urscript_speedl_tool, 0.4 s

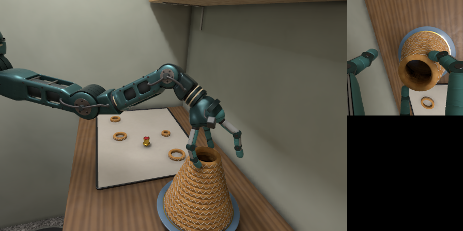R 137 337 480, 33 93 -17, -82 37 44, 108, tips 0 -68 152, 52 30 153, -51 30 153. Base. Camera 583, 3 43 90, 100 -7 0

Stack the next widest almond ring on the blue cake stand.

speedl(in_tool([-0.027, -0.003, -0.072, 0.00, 0.00, 0.00]), a=5)
rq_move(55)
set_thumb([0.000, 0.001, 0.000])
set_index([0.015, 0.007, 0.000])
set_middle([-0.015, 0.007, 0.000])
set_base([0.000, 0.000, 0.000])
